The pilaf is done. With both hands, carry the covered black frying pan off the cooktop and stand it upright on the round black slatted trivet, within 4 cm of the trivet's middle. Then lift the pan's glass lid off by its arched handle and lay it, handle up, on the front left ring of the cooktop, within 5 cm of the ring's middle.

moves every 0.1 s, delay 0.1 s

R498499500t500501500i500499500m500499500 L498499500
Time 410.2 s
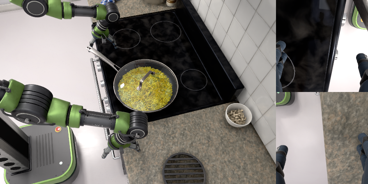C557 R483741331500600500597500525126t500425646i512574647m488574647e417657339 L451741482500600500403500474126t500575645i512426647m488426647e389655466

R500498502501499499500t500509500i500491500m500491500 L501497500500499499500
R503498506501498498500t500512500i500488500m500488500 L506495501500497497500
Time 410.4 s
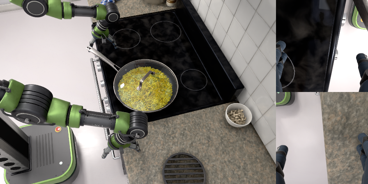C557 R483741331500600500597500525126t500426646i512573647m488573647e417657339 L451741482500600500403500474126t500575645i512426647m488426647e389655466

R507497511502497496500t500511500i500489500m500489500 L512493501501495493500
R511496516504495495500t500510499i500490499m500490499 L516491502501493490500
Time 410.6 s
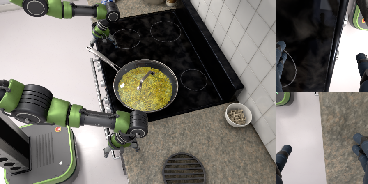C557 R484740332501600501596499527111t500435646i512563647m488563647e417657339 L453740483502600500404502472126t500575645i512426647m488426647e389654466

R515494520505493493500t500511500i500489500m500489500 L520488501501490488500
R517492525506492491500t500511500i500489500m500489500 L523485501501488485500
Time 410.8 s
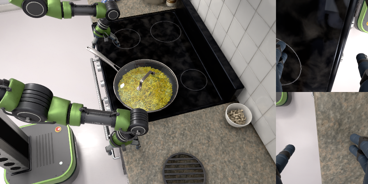C557 R486740335504600504595495530100t500441646i512557647m488557647e417657340 L456739483508600501406508468126t500575645i512426647m488426647e388656466

R517490528506491490500t500512500i500488500m500488500 L523483499502487483500
R515489530507491490500t500511500i500489500m500489500 L520482498502487482500
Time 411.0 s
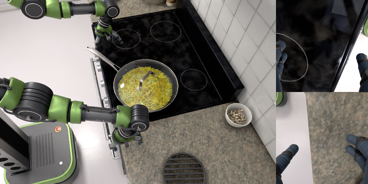C557 R489739339509599507593489534086t500448646i512551647m488551647e417657341 L461736483516599503409516461126t500575645i512426647m488426647e386657466

R513487531507491490500t500511500i500489500m500489500 L515481497502487482500
R509487532507492490500t500511500i500488500m500488500 L511479496502487482500
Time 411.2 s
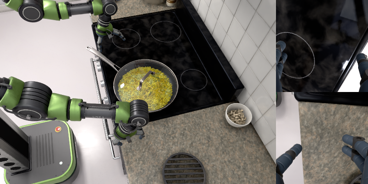C557 R493737344514598512590482539072t500455646i512544647m488544647e416658343 L465733483527596506415526455126t500575645i512426647m488426647e383661465

R505486533507492490500t500512500i500488500m500488500 L507478495502487482500
R502485534507492490500t500501500i500499500m500499500 L504477494502487482500
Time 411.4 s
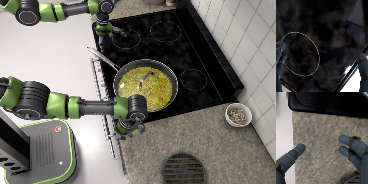C557 R495735350519597517587475542059t500461646i512537647m488537647e414660344 L467730482536593510422536448126t500575645i512426647m488426647e378664464

R498485535508492490500t500509498i500493499m500493499 L500477493502487482500
R495485535508493491500t500505500i500495500m500495500 L496477492501487482500
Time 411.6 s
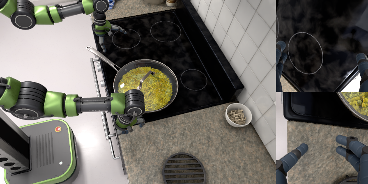C557 R495732356524595522583468545053t500464646i512534647m488534647e411662346 L468725481545588514431544443126t500575645i512426647m488426647e372668462

R492484536508493491500t500510498i500492499m500492499 L493477491502487482500
R490482536507493491500t500518495i500485497m500485497 L491477489502487482500
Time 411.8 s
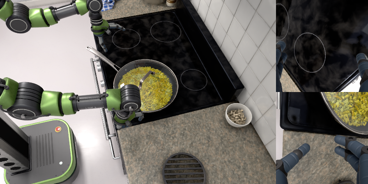C557 R494730363528592528580462547044t500470645i512530647m488530647e407665347 L468721480553583519441552438126t500575645i512426647m488426647e366672460

R487482537507493491500t500499500i500499500m500499500 L489478487502488482500
R486481537507494491500t500494502i500504501m500504501 L488478486501488481500
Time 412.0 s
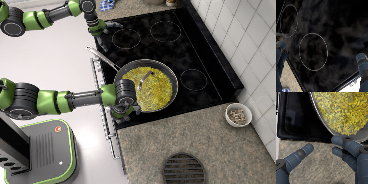C557 R493727369532589533575455549027t500479643i512523645m488523645e403668348 L467717478559576525452559435126t500575645i512426647m488426647e360675457

R485480537508494491500 L486479485501487481500
R484479537508494491500 L485480483501487481500
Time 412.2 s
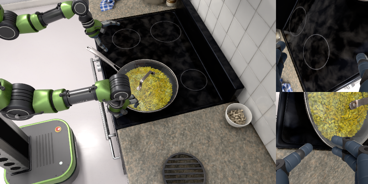C557 R491723376535586537571449549038t500472645i512527646m488527646e399670349 L465714476566569530464564432126t500575645i512426647m488426647e352678455

R483479538507493492500i500501500m500501500 L483481482501487482500
R482478538507493492500 L482482480501488482500
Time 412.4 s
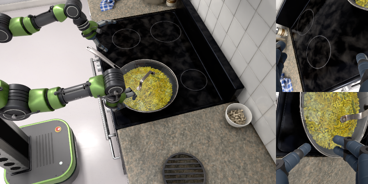C557 R488720382538582543566443549042t500470645i512529647m488529647e395672350 L462710473570561536477568430126t500575645i512426647m488426647e345680453

R482477538507493492500 L481483479501488481500
R481476538508494492500 L479484479501488481500
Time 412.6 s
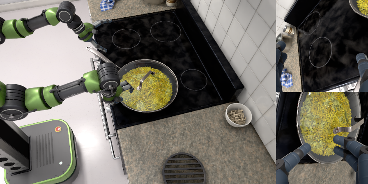C557 R485716389540578547561439550042t500470646i512529647m488529647e391674351 L459707470573554542489570429126t500575645i512426647m488426647e338681451

R480476538508494493500 L478484478501488481500
R480475539508493492500 L476484477500489481500
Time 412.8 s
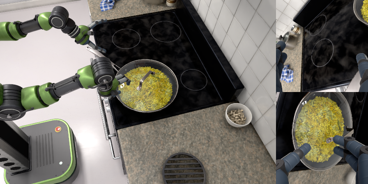C557 R482712396542574552556433549042t500470646i512529647m488529647e388675352 L456704466575545548503571430126t500575645i512426647m488426647e330682449

R480474540507493492500 L476485477500490480500
R479474540507493492500 L475485478500490480500
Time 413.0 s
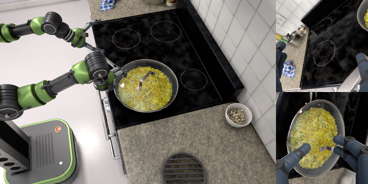C557 R479707403543570557551429548042t500470646i512529647m488529647e385676353 L452701462577536553516570430126t500575645i512426647m488426647e323682449

R478474541508493492500 L475484479499490480500
R478473541508493492500 L474484479499491480500
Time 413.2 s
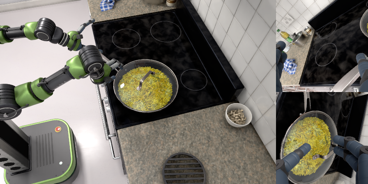C557 R475703410544565562546425547042t500470646i512529647m488529647e382677353 L448698459577527558528567432126t500575645i512426647m488426647e316682450

R479473541508493492500 L475484480498492480500
R479474539508493493500 L477484481498493480500
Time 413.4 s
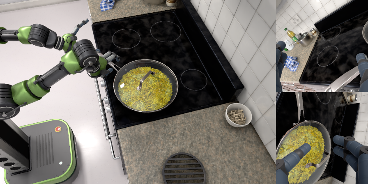C557 R471698418544560567540420545042t500470646i512529647m488529647e380678354 L444695455576518562540563433126t500575645i512426647m488426647e311681452

R482477534507493493500 L480486484498495482500
R484481529506494494500 L483488487499496485500
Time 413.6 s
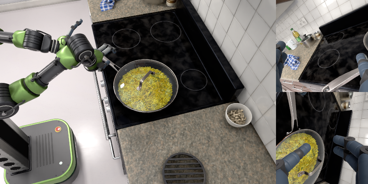C557 R468693425544555571535417543042t500470646i512529647m488529647e378678355 L440692452575510565550557434126t500575645i512426647m488426647e308680455

R489486520 L488492491499498490500
R493492510502498498500 L493495495
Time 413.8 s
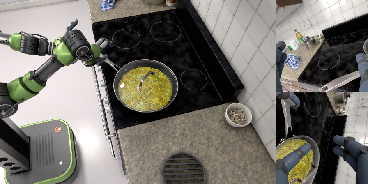C557 R466690430543551574530414541042t500470646i512529647m488529647e377678356 L437690450574504567556552435126t500575645i512426647m488426647e306680457

L497498498500499497500
hold
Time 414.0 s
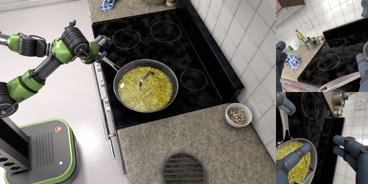C557 R465689431543550575529414541042t500470646i512529647m488529647e377678356 L436689449574503567557550435126t500575645i512426647m488426647e305680458

hold
L499499499500500500500
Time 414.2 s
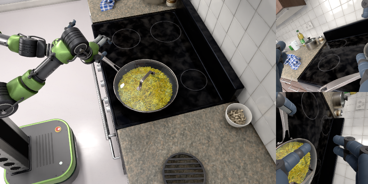C557 R465689431543550575529413541042t500470646i512529647m488529647e377678356 L436689449574502568558549435126t500575645i512426647m488426647e306680458

hold
hold
hold
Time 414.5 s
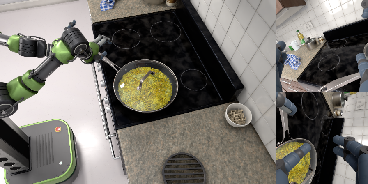C557 R465689431543550575529413541042t500470646i512529647m488529647e377678356 L436689449574502568558550435126t500575645i512426647m488426647e306680458

R498499499
hold
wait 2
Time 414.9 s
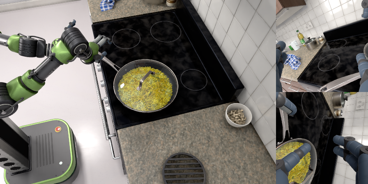C557 R464689431543550575529413541042t500470646i512529647m488529647e376678356 L436689449574502567558550435126t500575645i512426647m488426647e306680458

R499500500 L499500500
R499503500e500504500 L499503500e500504500
R499509500e500510500 L499509500e500510500
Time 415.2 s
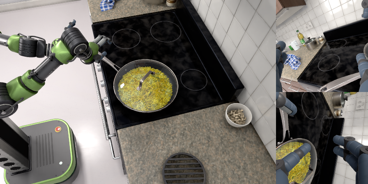C557 R464689431543550575529413541042t500470646i512529647m488529647e376678356 L436689449574502567558550435126t500575645i512426647m488426647e306680458

R499516500e500517500 L499517499e500517500
R499523500e500522500 L499524499e500522500
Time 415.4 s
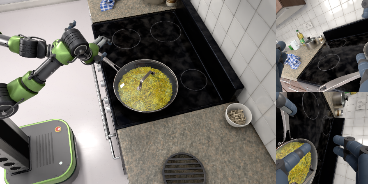C557 R464691431543550575529413541042t500470646i512529647m488529647e376679356 L436691449574502567558550435126t500575645i512426647m488426647e306681458

R499529500e499525499 L499529499e500525500
R499530499e498526499 L499530500e500526500
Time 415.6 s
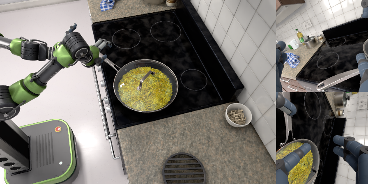C557 R464695431543550575529413541042t500470646i512529647m488529647e376683356 L436696449574502567558550435126t500575645i512426647m488426647e306684458

R499528499e499526499 L499528500e500526500
R499525499e500526500 L498526500e500526500
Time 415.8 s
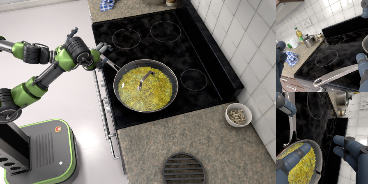C557 R464701431543550575529413541042t500470646i512529647m488529647e376688356 L436702449574502567558550435126t500575645i512426647m488426647e306689458

R499525500e500526500 L498525499e500526500
R499525500e500526500 L499525499e500526500
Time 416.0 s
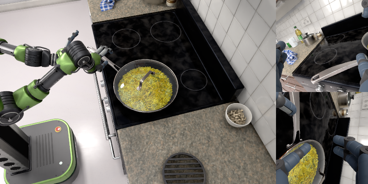C557 R464705431543550575529413541042t500470646i512529647m488529647e376692356 L436706449574502567558550435126t500575645i512426647m488426647e306693458

R499525500e500526500 L499525499e500526500
R499525499e500526500 L499525500e500526500
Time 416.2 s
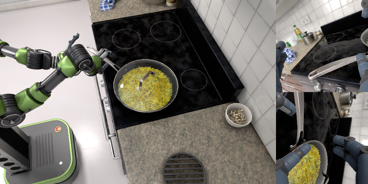C557 R464710431543550575529413541042t500470646i512529647m488529647e376697356 L436711449574502567558550435126t500575645i512426647m488426647e306698458

R499524499e500526500 L499524500e500526500
R499525499e500526500 L499524500e500526500
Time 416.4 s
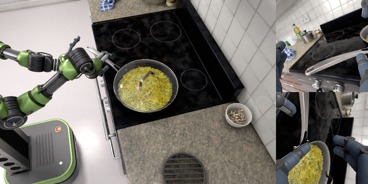C557 R464715431543550575529413541042t500470646i512529647m488529647e376701356 L436715449574502567558550435126t500575645i512426647m488426647e306702458

R499525500e500526500 L499525499e500526500
R499525500e500526500 L499525499e500526500
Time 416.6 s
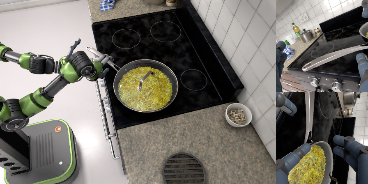C557 R464719431543550575529413541042t500470646i512529647m488529647e376706356 L436720449574502567558550435126t500575645i512426647m488426647e305707458

R499524500e500526500 L499525499e500526500
R499522500e501525501 L499522500e500526500
